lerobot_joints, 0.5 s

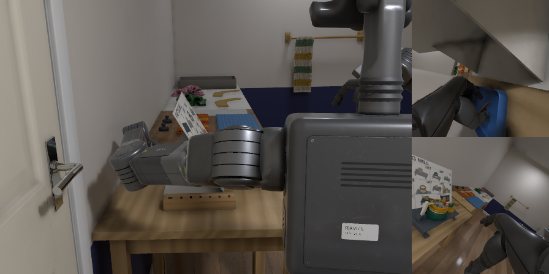R joints 86 31 -49 108 -129 81 -138, 571 -54 259, 29 21 -94, 87 36 35, 96, tips 15 -12 123, 24 106 124, 6 107 125, -10 40 66, -22 39 60. L joints 69 55 -47 46 82 -41 -58, 676 590 29, 32 37 -87, -88 46 -13, 18, tips 15 -23 125, 15 -68 126, 7 -43 69, -10 -42 60, -22 -41 54. Torso joints 189. Base. Camera -591 177 498, 95 16 -26, 16 -99 -2
{"right_j1.pos": 85.7, "right_j2.pos": 30.8, "right_j3.pos": -49.0, "right_j4.pos": 108.3, "right_j5.pos": -128.7, "right_j6.pos": 80.7, "right_j7.pos": -138.5, "right_grip.pos": 100, "right_thumb_x.pos": 15.3, "right_thumb_y.pos": -12.2, "right_thumb_z.pos": 123.0, "right_index_x.pos": 23.7, "right_index_y.pos": 105.9, "right_index_z.pos": 124.1, "right_middle_x.pos": 5.8, "right_middle_y.pos": 107.0, "right_middle_z.pos": 125.2, "right_ring_x.pos": -10.1, "right_ring_y.pos": 40.2, "right_ring_z.pos": 65.9, "right_little_x.pos": -21.7, "right_little_y.pos": 38.8, "right_little_z.pos": 59.8, "left_j1.pos": 69.5, "left_j2.pos": 54.7, "left_j3.pos": -46.9, "left_j4.pos": 46.5, "left_j5.pos": 81.8, "left_j6.pos": -41.4, "left_j7.pos": -58.0, "left_grip.pos": 19, "left_thumb_x.pos": 15.2, "left_thumb_y.pos": -22.7, "left_thumb_z.pos": 124.7, "left_index_x.pos": 15.3, "left_index_y.pos": -67.7, "left_index_z.pos": 125.8, "left_middle_x.pos": 6.7, "left_middle_y.pos": -43.3, "left_middle_z.pos": 69.0, "left_ring_x.pos": -9.8, "left_ring_y.pos": -42.2, "left_ring_z.pos": 59.9, "left_little_x.pos": -22.1, "left_little_y.pos": -41.0, "left_little_z.pos": 54.4, "t1.pos": 189.5, "forward.pos": 0.0, "left.pos": 0.0, "turn_left.pos": 0.0}

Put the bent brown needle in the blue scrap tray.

{"right_j1.pos": 85.7, "right_j2.pos": 30.8, "right_j3.pos": -49.0, "right_j4.pos": 108.3, "right_j5.pos": -128.8, "right_j6.pos": 80.7, "right_j7.pos": -138.5, "right_grip.pos": 100, "right_thumb_x.pos": 15.2, "right_thumb_y.pos": -12.3, "right_thumb_z.pos": 123.3, "right_index_x.pos": 23.8, "right_index_y.pos": 106.5, "right_index_z.pos": 124.1, "right_middle_x.pos": 5.8, "right_middle_y.pos": 106.8, "right_middle_z.pos": 125.2, "right_ring_x.pos": -10.1, "right_ring_y.pos": 40.2, "right_ring_z.pos": 65.4, "right_little_x.pos": -21.5, "right_little_y.pos": 38.7, "right_little_z.pos": 59.8, "left_j1.pos": 69.5, "left_j2.pos": 54.7, "left_j3.pos": -46.9, "left_j4.pos": 46.5, "left_j5.pos": 81.8, "left_j6.pos": -41.4, "left_j7.pos": -58.0, "left_grip.pos": 34, "left_thumb_x.pos": 15.1, "left_thumb_y.pos": -13.9, "left_thumb_z.pos": 124.6, "left_index_x.pos": 15.3, "left_index_y.pos": -79.7, "left_index_z.pos": 125.8, "left_middle_x.pos": 6.6, "left_middle_y.pos": -43.6, "left_middle_z.pos": 74.3, "left_ring_x.pos": -9.8, "left_ring_y.pos": -40.5, "left_ring_z.pos": 65.4, "left_little_x.pos": -21.4, "left_little_y.pos": -39.1, "left_little_z.pos": 59.9, "t1.pos": 189.5, "forward.pos": 0.0, "left.pos": 0.1, "turn_left.pos": 0.0}
